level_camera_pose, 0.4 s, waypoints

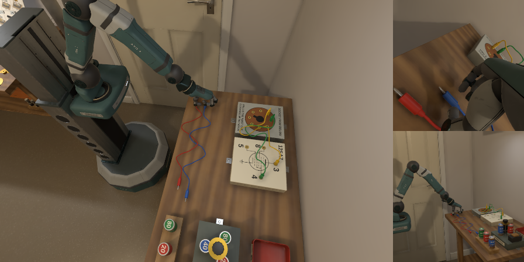R 2 746 590, 3 100 -4, 99 -4 -11, 19, tips 17 22 107, 17 69 108, 6 44 74. Base. Camera 1556, -5 85 52, 100 5 0
R501686397503600496599496489019t500500500i500500500m500500500 B500500500

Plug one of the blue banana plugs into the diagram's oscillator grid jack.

R501689397503600496599497489011t501505500i501492500m500499500
